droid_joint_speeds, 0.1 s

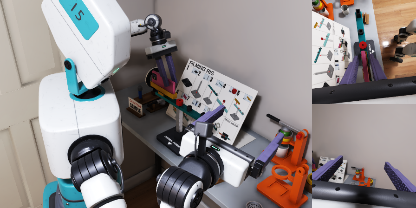R joints 22 58 52 122 -73 83 6, 381 -348 542, 80 59 -7, 58 -81 -11, 128. L joints 109 80 -90 102 -65 89 -43, 432 349 282, 16 -40 -90, -93 -37 0, 33. Torso joints 394. Base. Camera 32 -885 976, 22 82 -53, 96 -27 -2

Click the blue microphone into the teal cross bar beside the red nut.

[0.00, 0.00, 0.00, 0.00, 0.00, 0.00, 0.00, 0.00, 0.17, -0.13, 0.19, -0.22, 0.09, 0.35, 0.07, 0.74, 0.000, 0.000, 0.000, 0.00]
